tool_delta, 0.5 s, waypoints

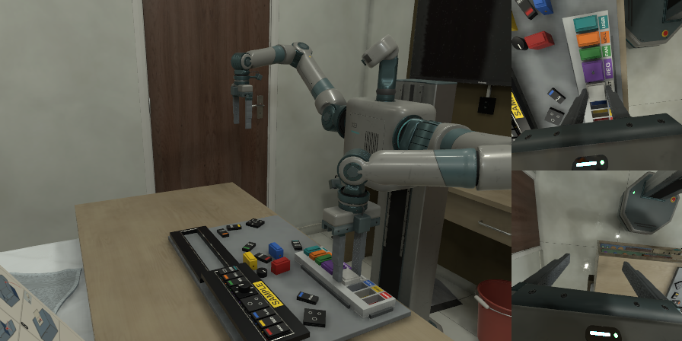R -57 291 1709, 0 100 0, 40 0 -92, 128. L 217 493 827, 0 100 1, 90 0 44, 44. Base. Camera 545, 0 28 96, 100 -1 0

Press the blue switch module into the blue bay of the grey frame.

R500500499500500500500 L500500495500500500512 B500500500
